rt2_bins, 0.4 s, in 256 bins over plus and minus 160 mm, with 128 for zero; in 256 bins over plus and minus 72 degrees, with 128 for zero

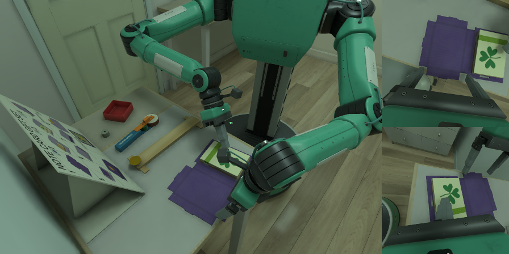R 611 29 46, 37 51 -78, 91 -6 40, 0. L 765 117 39, -2 -40 -92, -100 6 0, 107. Base. Camera 1087 213 598, -61 -39 -68, -50 86 -5

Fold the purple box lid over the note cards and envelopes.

0 128 128 125 128 128 128 254 131 127 116 128 129 127 7 128 128 128
